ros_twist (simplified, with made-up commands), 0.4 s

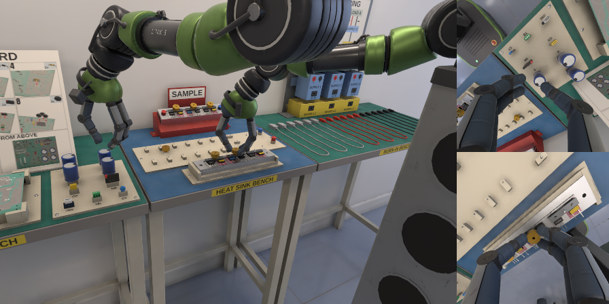R 393 52 58, 0 0 -100, -57 -82 0, 13, tips 0 -16 146, 12 15 147, -12 14 147. L 432 365 113, 0 -1 -100, 70 71 0, 24, tips 0 21 146, 12 -20 147, -12 -20 146. Base. Camera -219 439 392, 77 -46 -43, -48 -87 7

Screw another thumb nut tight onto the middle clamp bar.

right_twist: {linear: {x: -0.005, y: 0.001, z: -0.002}, angular: {x: 0.02, y: 0.00, z: 1.81}}
right_gripper: {position: 0.024}
right_thumb: {thumb_x: 0.000, thumb_y: -0.013, thumb_z: 0.001}
right_index: {index_x: 0.000, index_y: 0.009, index_z: 0.000}
right_middle: {middle_x: 0.000, middle_y: 0.012, middle_z: 0.000}
left_twist: {linear: {x: 0.000, y: 0.000, z: 0.000}, angular: {x: 0.00, y: 0.00, z: 0.00}}
left_gripper: {position: 0.024}
left_thumb: {thumb_x: 0.000, thumb_y: 0.000, thumb_z: 0.000}
left_index: {index_x: 0.000, index_y: 0.000, index_z: 0.000}
left_middle: {middle_x: 0.000, middle_y: 0.000, middle_z: 0.000}
cmd_vel: {linear: {x: 0.000, y: 0.000}, angular: {z: 0.000}}
